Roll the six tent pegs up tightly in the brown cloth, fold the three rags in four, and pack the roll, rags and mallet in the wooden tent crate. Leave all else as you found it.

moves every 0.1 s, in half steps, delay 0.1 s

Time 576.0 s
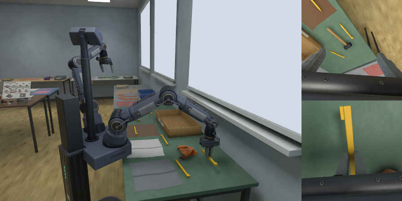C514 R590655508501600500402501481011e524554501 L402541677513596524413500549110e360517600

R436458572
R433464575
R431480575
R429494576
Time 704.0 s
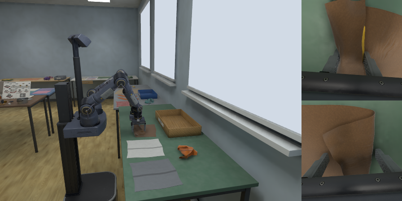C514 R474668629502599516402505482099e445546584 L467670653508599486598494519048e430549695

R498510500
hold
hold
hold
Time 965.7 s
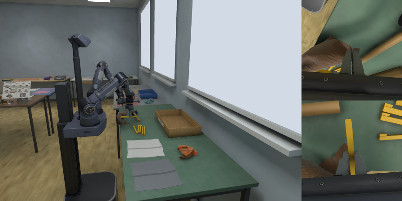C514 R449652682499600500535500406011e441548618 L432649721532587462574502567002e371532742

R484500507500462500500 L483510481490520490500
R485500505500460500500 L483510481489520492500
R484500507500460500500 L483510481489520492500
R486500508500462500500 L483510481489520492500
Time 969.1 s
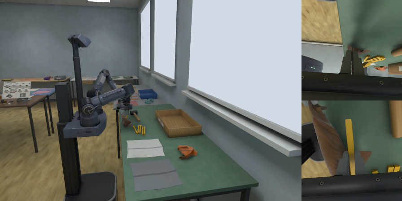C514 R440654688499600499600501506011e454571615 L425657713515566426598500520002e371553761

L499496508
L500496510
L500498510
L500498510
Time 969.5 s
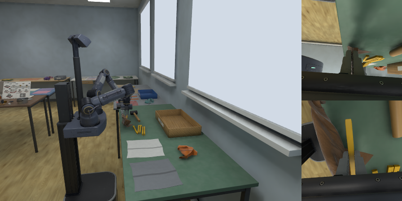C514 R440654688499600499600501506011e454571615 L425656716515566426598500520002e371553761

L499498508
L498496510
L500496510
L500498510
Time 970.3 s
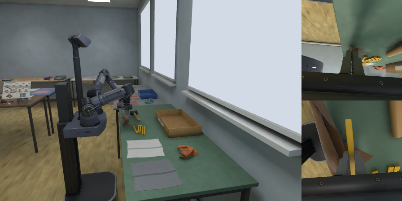C514 R440654688499600499600501506011e454571615 L425656721515566426598500520002e370554761

L498498510
L498496510
L500496510
L500498510
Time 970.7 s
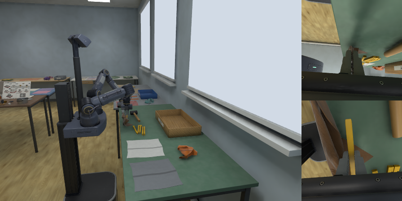C514 R440654688499600499600501506011e454571615 L425656723515566426598500520002e370554761

L499498508
L499498508
L498496510
L500496510
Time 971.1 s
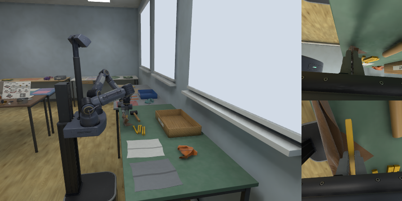C514 R440654688499600499600501506011e454571615 L425655725515566426598500520002e370554761

L500498510
L498498510
L498496510
L500496510
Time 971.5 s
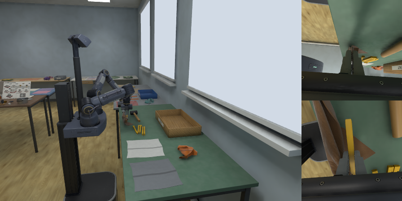C514 R440654688499600499600501506011e454571615 L426655728515566426598500520002e370554761

L500498510
L498498510
L498498510
L498496510502500498500
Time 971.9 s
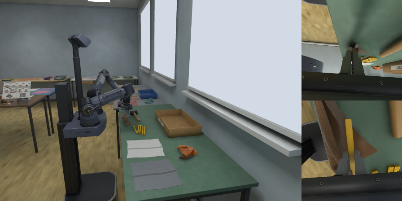C514 R440654688499600499600501506011e454571615 L426655731515566426598500520002e370555762

L498496510
L500496510
L500498510
L500498510
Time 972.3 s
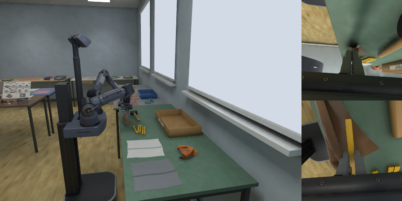C514 R440654688499600499600501506011e454571615 L426655733515566427598499520002e369555762

L499498508
hold
hold
hold
R506506499e509522498 L496500499
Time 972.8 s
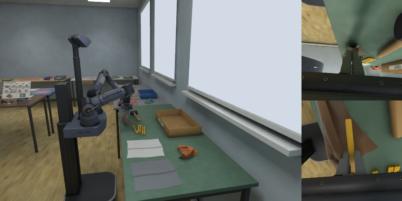C514 R440654688499600499600501506011e454571615 L426655735515566427598499520002e369555762

R512516500e515542495 L491504502
R514520499e517556495 L489506502
R514520501e520576489 L489506502500502502500
R514518503e520608489 L489504502
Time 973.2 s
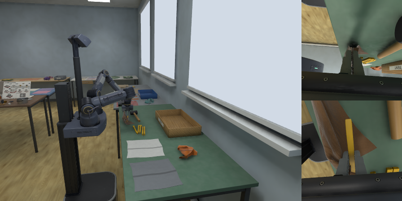C514 R443657688499600499600501506011e457578614 L425656735515566427598499520002e369556762

R516518499500502498500e515628486 L491506502e502504502
R513510496e506588491 L490506500e502504500
L491504496
hold
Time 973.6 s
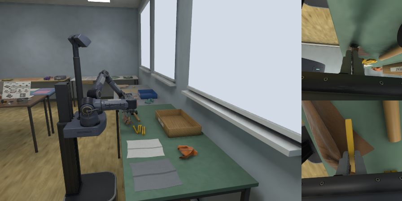C514 R446661689500600500600500505011e460599611 L423657736514566426598500519002e369556763

R498498498500500500500 L496500499
hold
hold
hold
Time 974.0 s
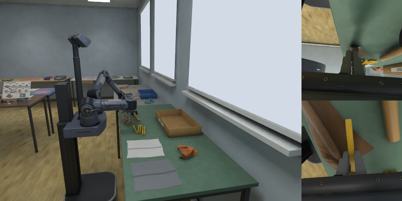C514 R446661689500600500600500505011e460600612 L423658735514566426598500519002e369557763

hold
R501500496
R503502496500502500500
R503502496
hold
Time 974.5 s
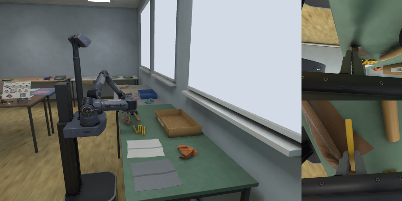C514 R447661688500600500600500504011e460600611 L423658735514566426598500519002e369556763

hold
hold
hold
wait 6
R500504498500506500500 L499500494
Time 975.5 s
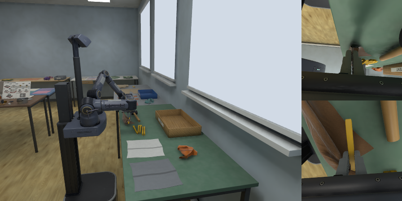C514 R447661688500600500600500504011e460600611 L423658735514566426598500519002e369556763

R500510498500514498500 L500502490
R500514498500518498500e498514500 L498502487
R498512498500516500500 L498502487
R500512498500516500500 L498502487500498500500
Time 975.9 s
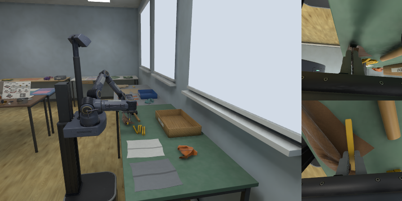C514 R447663689500600500600500494011e460601611 L423658734514566426598500519002e369556763

R500514498500518500500 L500504488
R500512498500518500500 L500502488500500498500
R500512498500516498500 L499502486
hold
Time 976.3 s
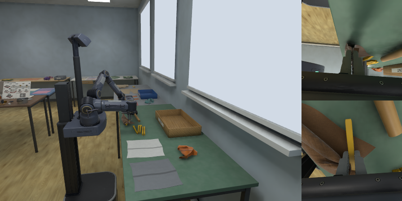C514 R447667689500600499598500481011e460603611 L423659731515566426598500520002e370557763

R498500498500504500500
hold
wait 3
R498502498
R498504498
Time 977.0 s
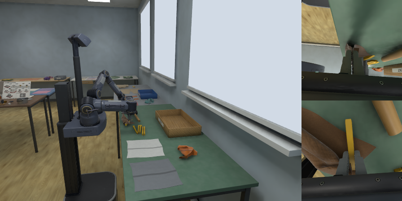C514 R447667689500600499598500478011e460603612 L423660731515566426598500520002e369557763

R498504498
R498504498502500500500
R498504498
R500504498
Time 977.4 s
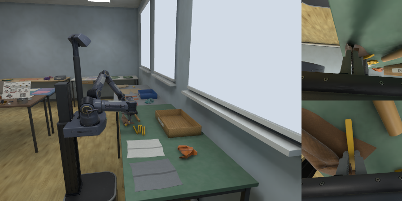C514 R447668689500600500598500478011e460604611 L423660731515566426598500520002e369557763

R500504500
R498504500
R498502498
hold
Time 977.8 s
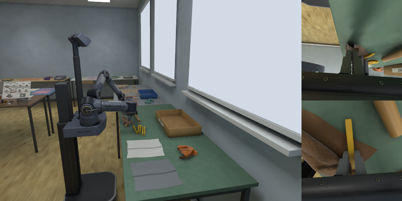C514 R447669689500600500598500478011e459604611 L423660731515566426598500520002e369557763

hold
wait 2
R498500498
hold
hold
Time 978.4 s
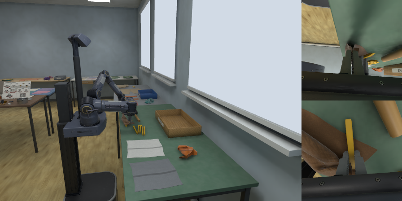C514 R447669689500600500598500478011e460604611 L423660731515566426598500520002e369557763

hold
hold
R498500498500500500512
hold
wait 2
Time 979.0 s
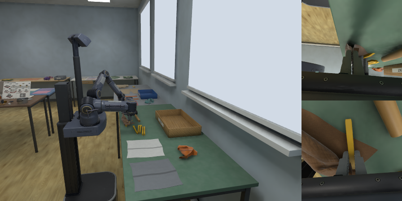C514 R447670689500600500598500478011e459604611 L423660731515566426598500520002e369557763

hold
hold
hold
hold
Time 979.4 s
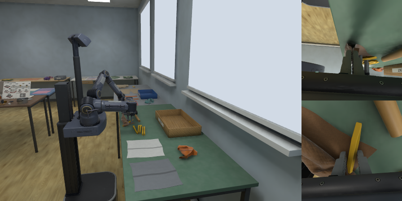C514 R447670689500600500598500478023e459604611 L423660731515566426598500520002e369557763

hold
R502498511e496510511
R504498523
R505500527
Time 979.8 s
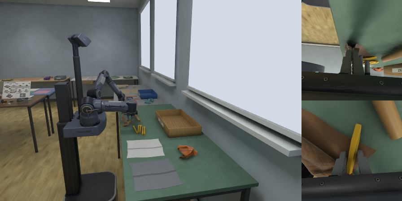C514 R448670690500600500598500478023e459605612 L423660731515566426598500520002e369557763

R505498527
R503498527
R503498527
R505500527502500498500
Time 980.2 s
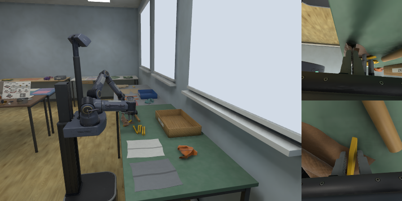C514 R449670697500600500598500478023e457605618 L423660731515566426598500520002e369557763

R506498525
R503498515
hold
hold
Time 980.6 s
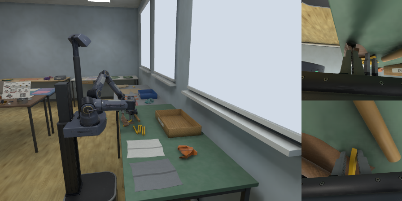C514 R450670701500600501598500478023e456604623 L423660731515566426598500520002e369557763

hold
R498498498500500500477
hold
hold
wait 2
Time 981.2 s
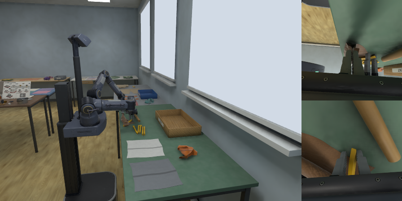C514 R450670701500600500598500478016e456604623 L423660731515566426598500520002e369557763

hold
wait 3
L500498500
L503496505
L505494507
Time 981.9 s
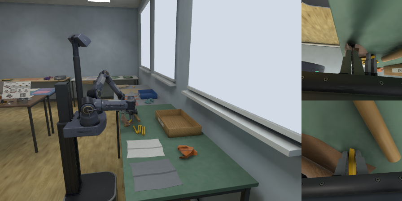C514 R450670701500600501598500478015e456604623 L423660731515566426598500520002e370557763

L505494507
L503494507
L503494507
L505494507
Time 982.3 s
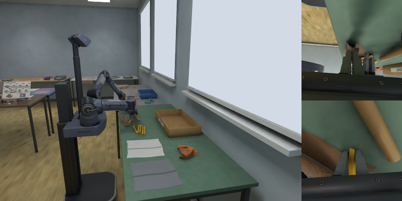C514 R450670701500600501598500478015e456604623 L424659733515566426598500520002e370557763

L505496507
L504496509
L502494509
L503494507
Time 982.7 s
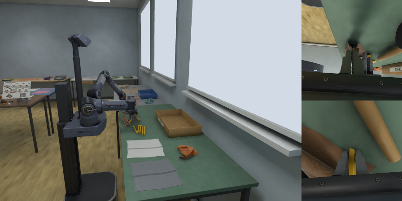C514 R450670701500600501598500478015e456604623 L425658735515566426598500520002e370557764

L505494507
L505494507
L505494507
L503496507
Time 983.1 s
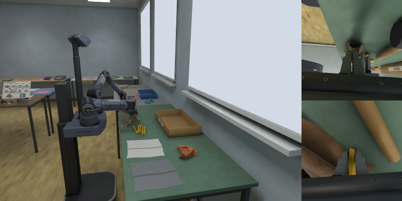C514 R450670701500600501598500478015e456604623 L427657737515566426598500520002e371557763

L502496509
L504494509
L505494507
L503494507
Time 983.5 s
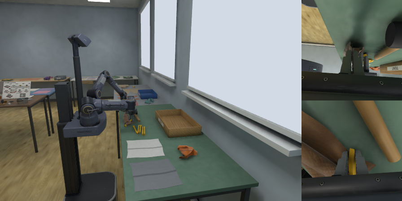C514 R450670701500600501598500478015e456604623 L428656739515566426598500520002e371558764

L503496507
L505494507
L505494507
L504494509
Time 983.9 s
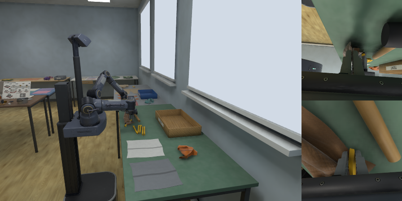C514 R450670701500600501598500478015e456604623 L429656741515566426598500520002e372558764

L502496509
L503494507
L505494507
L505494507500500500500
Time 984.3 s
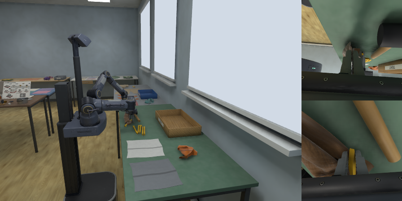C514 R450670701500600501598500478015e456604623 L430655743515566426598500520002e372559764

L503494507
L502494509
L504494509
L505494507
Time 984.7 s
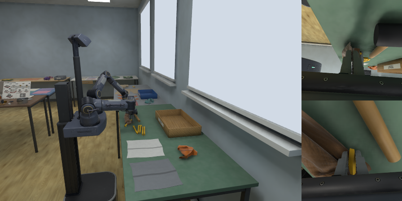C514 R450670701500600501598500478015e456604623 L431654745515566426598500520002e373559764

L505494507
L503496507
hold
L498498500
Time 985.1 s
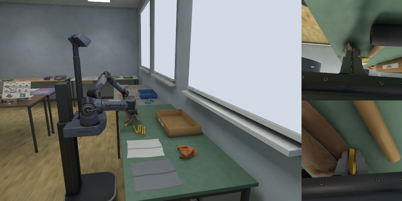C514 R450670701500600501598500478015e456604623 L433653747515566426598500520002e374560764

hold
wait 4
L499498494
L500498490
L501498486
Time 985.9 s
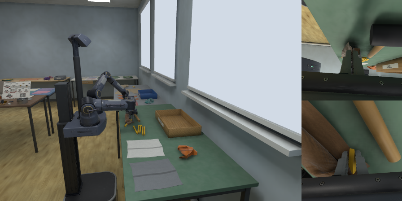C514 R450670701500600501598500478015e456604623 L433653747515566426598500520002e374560764

L500500488
L499500492
hold
hold
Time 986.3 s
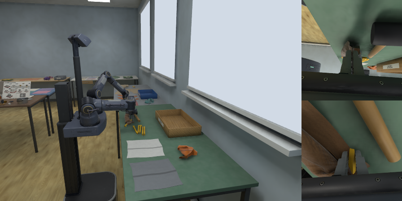C514 R450670701500600501598500478015e456604623 L433654745515566426598500520002e374559764

hold
R498498498500500500515
hold
hold
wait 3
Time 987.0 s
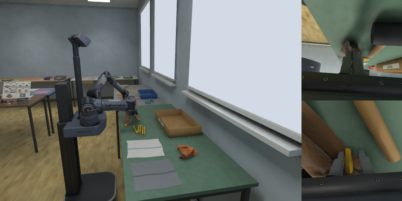C514 R450670701500600500598500478030e456604623 L433654745515566426598500520002e374559764

hold
hold
R499476496e502492502
R499452496500500500503e502484498
R499440496
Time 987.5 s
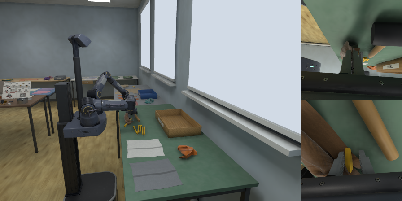C514 R450667701500600500598500478030e456604623 L433654745515566426598500520002e374560764

R497444495500502500500
R496462489498514500500
R497476483500526500500
R498484479500536500500e507496485
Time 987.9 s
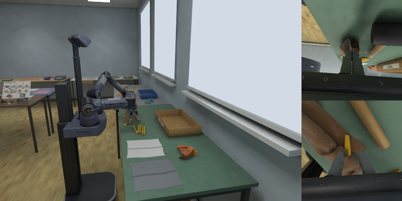C514 R450657700500600500596500472033e456598622 L433654745515566426598500520002e374560764

R496488479500538500500e507500485
R494488479500538500500e507498485
R496488479500540500500e505496485
R496488479500540500500e507500485
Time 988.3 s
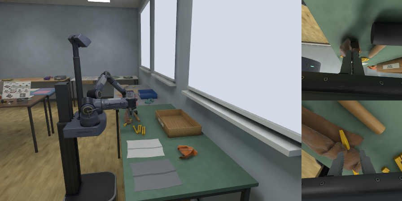C514 R449654696500600500584500447033e458597618 L433654745515566426598500520002e374560764

R496488479500538500500
R496488477500538500500
R494490479500538500503
R496488479500538500500
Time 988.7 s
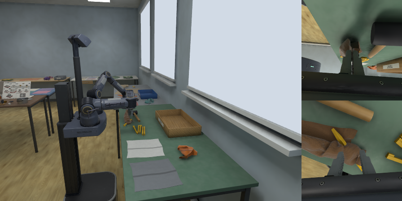C514 R449652692500600500566500424033e459596614 L433654745515566426598500520002e374560764

R496488479500538500500e505498485
R496488477500538500500e505500485
R496490479500538500500e503498486
R496490479500540500500e504496487
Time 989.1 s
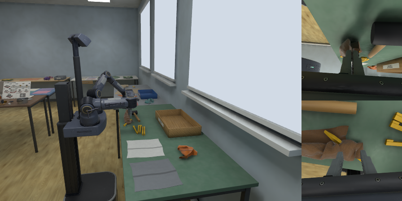C514 R448650687500600500542500409036e460595610 L433654745515566426598500520002e374559764

R496488479500538500500e503494484
R494490479500538500500e505494485 L500496498500500500500
R494500479500538502500e503502484
R493498480500538500500e503498486
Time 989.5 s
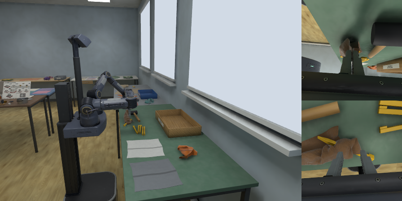C514 R447648683500600500514500401036e461594607 L433653745515566426598500520002e374560764

R494504479498538500500e503504486
R493500480500538500500e503502486
R493502480500538500500e503504484
R493502480500538500500
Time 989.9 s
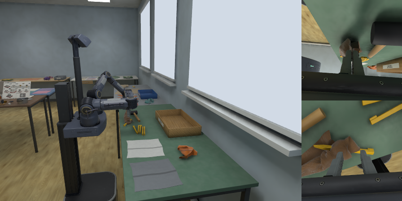C514 R446649679500600500486500401036e462594603 L433654745515566426598500520002e374560764

R493502480500538500503
R493502480500538500500
R493500480500540500500e503504486
R493500480500540500500
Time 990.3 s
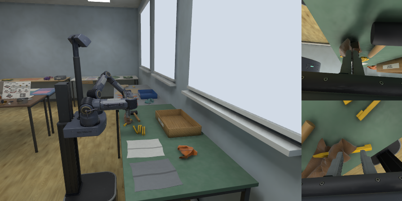C514 R445650676500600500458500409039e462594600 L433654745515566426598500520002e374560764

R493502480500538500500
R493502480500538500500
R493500480500538500500e501502486
R494502479500538500500e501506484
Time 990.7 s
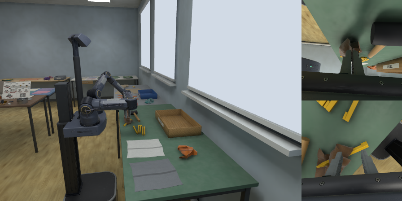C514 R444650672500600500434500425039e462594596 L433654745515566426598500520002e374560764

R495502481500538500500e501502486
R495502483500538500500e503500486
R495506483500538500500e500504490
R494508487500538500500e502506490
